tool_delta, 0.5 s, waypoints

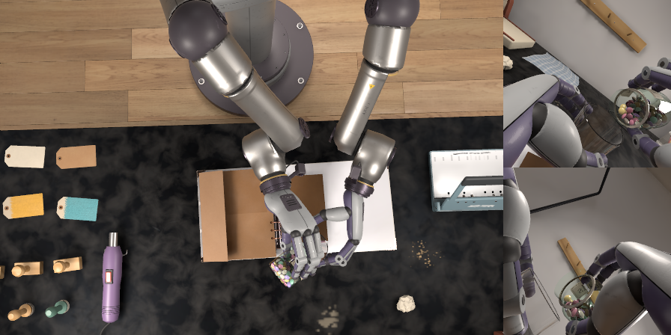R 89 905 -93, -1 42 -91, 51 -78 -37, 57, tips 18 13 137, 26 86 138, 5 88 138, -15 85 134. L 130 975 -64, -85 26 -46, -47 1 88, 62, tips 17 -14 137, 26 -92 138, 6 -92 138, -15 -87 133. Camera 1076, -1 99 11, 100 1 0

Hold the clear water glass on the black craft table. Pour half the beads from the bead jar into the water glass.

R500503499499499499485t501528495i499486498m500490498r500496499 L500500500500500500485t502476496i499514498m500510498r500501500
